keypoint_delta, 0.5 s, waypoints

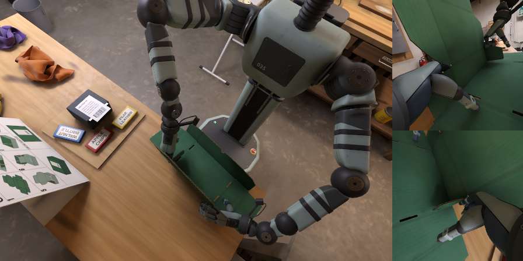R -6 749 282, 14 98 13, -24 16 -96, 59, tips 13 -10 103, 9 86 104, 5 37 62, -9 34 56. L 151 777 87, -41 67 62, 91 36 20, 81, tips 18 11 102, 18 -90 104, 3 -89 105, -11 -90 102. Base. Camera 805, 10 89 44, 99 -11 0

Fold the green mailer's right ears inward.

R512503480492506494494498483t500500500i509504499m501500500r500499500 L500506501492498499505501501t493495501i499501500m500500500r500500500
